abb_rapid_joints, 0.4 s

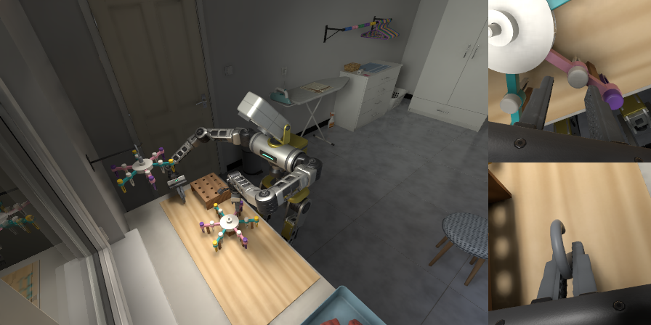R joints 85 65 -121 59 -28 67 67, 455 -412 77, 9 64 -76, 99 -13 1, 8. L joints 89 2 -103 107 85 -78 -120, 294 -63 123, 1 1 -100, -71 -70 -2, 36. Torso joints 451. Base. Camera 855 688 1113, -52 -62 -59, -74 67 -6
T_ROB_R: MoveAbsJ [84.9,64.5,-120.7,59.5,-28.0,67.4,66.9], vmax, fine, tool0;
T_ROB_R: g_MoveTo 7.8;
T_ROB_L: MoveAbsJ [89.3,1.8,-103.3,106.7,85.1,-78.2,-119.6], vmax, fine, tool0;
T_ROB_L: g_MoveTo 36.1;
Set_torso [451.4];
Set_base [0.0,0.0,0.0];

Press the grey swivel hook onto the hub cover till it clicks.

T_ROB_R: MoveAbsJ [93.7,69.9,-122.4,88.9,-38.1,52.4,86.2], vmax, fine, tool0;
T_ROB_R: g_MoveTo 0.0;
T_ROB_L: MoveAbsJ [89.2,11.1,-101.8,114.7,84.0,-79.9,-80.4], vmax, fine, tool0;
Set_torso [455.2];
Set_base [-0.1,0.2,0.0];
